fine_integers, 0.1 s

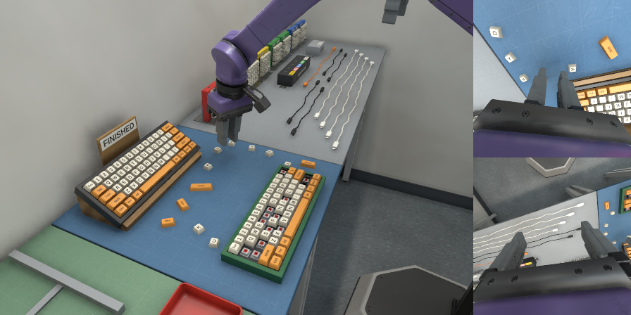R 352 -59 1146, 0 0 -100, 0 100 0, 94. L 601 293 898, 12 -3 -99, 33 94 1, 22. Camera 196 877 1320, 45 -69 -56, -84 -54 0
35243,-5857,114613,4,31393,14,9400,60058,29290,89750,5133,29733,-160,2221

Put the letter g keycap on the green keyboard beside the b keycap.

35343,-5847,114560,26,31413,22,9400,65810,26453,87124,788,29691,-99,2272
